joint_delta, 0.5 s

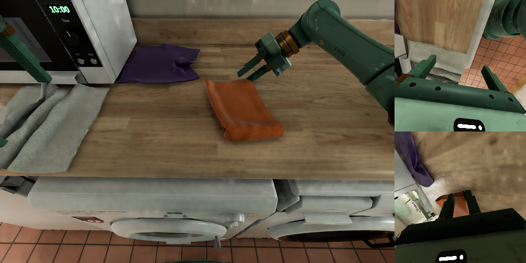R joints 94 30 -69 55 144 -98 52, 663 -153 938, 0 69 -73, -2 -73 -69, 29. L joints 154 62 -103 128 164 -121 17, 372 254 1086, 11 0 -99, -99 1 -11, 108. Torso joints 216. Base. Head 0 52. Camera 197 0 1242, 62 0 -78, 0 -100 0

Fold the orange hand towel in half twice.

R500496500500498503502500 B500500500
